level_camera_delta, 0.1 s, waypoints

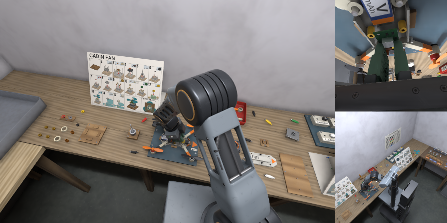R 59 696 383, 38 92 -8, 21 0 98, 13. Base. Head 8 52. Camera 747, 0 79 62, 100 0 0

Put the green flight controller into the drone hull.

R500507499500499500487 B500500500 E498500
